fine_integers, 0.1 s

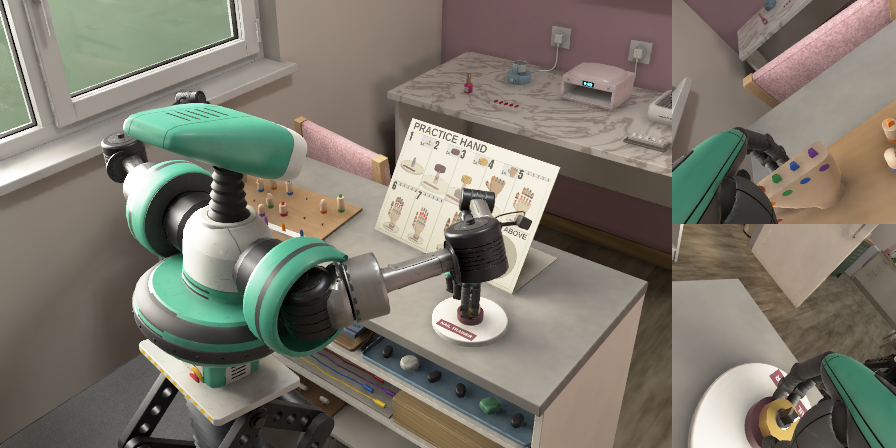R 479 -208 47, 0 1 -100, -85 -53 -1, 33, tips 15 22 124, 24 69 125, 6 71 125, -10 41 57, -21 41 52. L 478 695 100, -1 2 -100, -98 -22 1, 59, tips 14 -10 124, 24 -83 125, 6 -84 125, -10 -40 66, -21 -39 59. Base. Camera -523 -998 1037, 54 66 -52, 75 -65 -5
47927,-20810,4658,-27387,15226,65,3346,1499,2150,12428,2411,6895,12501,610,7098,12521,-1028,4121,5708,-2148,4097,5159,47790,69530,9989,-24494,19558,320,5859,1445,-999,12418,2378,-8340,12529,643,-8376,12510,-990,-4023,6578,-2120,-3893,5945,0,0,0

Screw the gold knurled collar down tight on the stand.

47844,-20726,4646,-23060,21174,62,1887,1640,4123,11976,2271,5897,12227,558,5998,12137,-1056,4145,5684,-2146,4196,5060,47758,69559,10010,-24494,19561,305,5868,1461,-1010,12420,2365,-8350,12490,627,-8428,12520,-994,-4038,6567,-2093,-3892,5945,6,25,0
